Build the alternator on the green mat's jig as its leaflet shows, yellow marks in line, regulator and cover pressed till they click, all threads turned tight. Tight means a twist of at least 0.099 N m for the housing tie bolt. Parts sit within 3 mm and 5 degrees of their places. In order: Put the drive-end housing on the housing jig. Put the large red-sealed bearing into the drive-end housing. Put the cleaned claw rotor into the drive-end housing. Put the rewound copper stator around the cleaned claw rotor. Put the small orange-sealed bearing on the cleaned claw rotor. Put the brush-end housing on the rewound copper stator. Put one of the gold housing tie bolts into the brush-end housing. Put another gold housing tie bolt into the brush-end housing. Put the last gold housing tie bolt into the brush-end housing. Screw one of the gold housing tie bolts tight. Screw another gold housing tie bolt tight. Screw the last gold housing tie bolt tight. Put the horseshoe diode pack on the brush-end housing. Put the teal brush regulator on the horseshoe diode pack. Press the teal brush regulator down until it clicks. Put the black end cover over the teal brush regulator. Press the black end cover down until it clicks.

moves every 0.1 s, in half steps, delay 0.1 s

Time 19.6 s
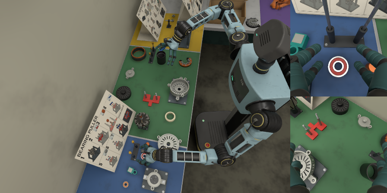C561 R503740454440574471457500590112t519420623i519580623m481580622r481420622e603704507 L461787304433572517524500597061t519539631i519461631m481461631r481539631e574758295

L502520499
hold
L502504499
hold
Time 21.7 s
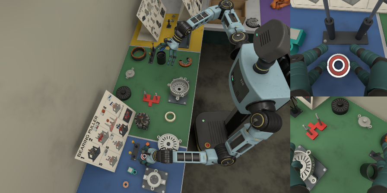C561 R503740454440574471457500590112t519420623i519580623m481580622r481420622e603704507 L461792303433572517524500597037t519527631i519474631m481471632r481529632e575759296

L514424520500504500500m500507499r500493499e498496496
L526416541500508500500
L539424563500512500500m500508499
L548436583500516500500r500492498
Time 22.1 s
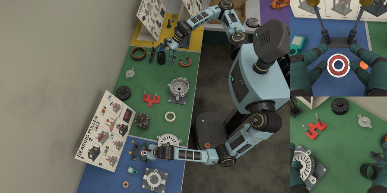C561 R503740454440574471457500590112t519420623i519580623m481580622r481420622e603704507 L464780308433572518527500596037t519527631i519474631m481471632r481529632e575758295

L556444595500520500500m500509498e513514509
L559450602500522500500r500491498e511514515
L561458606502522499500e511514519
L562466608502522499500m500510498e509514520
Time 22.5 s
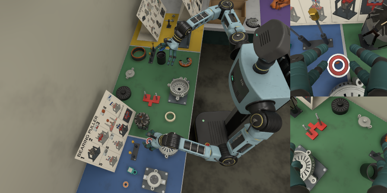C561 R503740454440574471457500590112t519420623i519580623m481580622r481420622e603704507 L473771324435572525537501593037t519527631i519474631m481471632r481529632e577761296

L565476609502524499500r500490498e508514523
L566482611502524499500e509514524
L566486611502524499500m500511497e507514528
L566488612502522499500r500489497e506512531
